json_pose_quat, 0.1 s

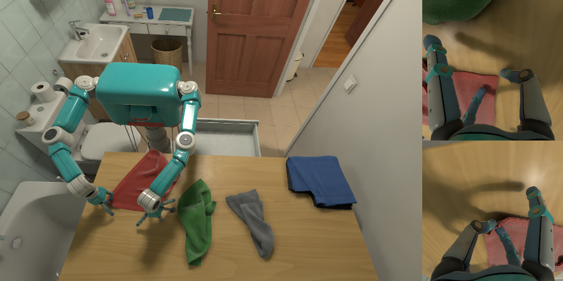R 576 -101 866, -2 12 -99, -61 79 11, 2, tips 0 0 121, 75 0 122, 0 15 122, -75 0 122. L 617 150 860, -5 -4 -100, 78 63 -6, 40, tips 0 27 123, 95 0 110, 0 -27 123, -96 0 109. Base. Camera 883 376 1881, -57 2 -82, -3 100 4
{"right": {"position": [0.576, -0.101, 0.866], "rotation": [0.008, -0.321, 0.945, 0.060], "gripper": 0.002, "thumb": [0.000, 0.000, 0.121], "index": [0.075, 0.000, 0.122], "middle": [0.000, 0.015, 0.122], "ring": [-0.075, 0.000, 0.122]}, "left": {"position": [0.617, 0.150, 0.860], "rotation": [0.014, -0.431, -0.902, 0.029], "gripper": 0.040, "thumb": [0.000, 0.027, 0.123], "index": [0.095, 0.000, 0.110], "middle": [0.000, -0.027, 0.123], "ring": [-0.096, 0.000, 0.109]}, "base": [0.000, 0.000, 0.000]}

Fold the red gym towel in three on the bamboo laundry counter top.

{"right": {"gripper": 0.000, "thumb": [0.000, 0.019, 0.106], "middle": [0.000, -0.015, 0.102]}, "left": {"position": [0.617, 0.150, 0.858], "rotation": [0.014, -0.428, -0.903, 0.029], "index": [0.096, 0.000, 0.108]}}
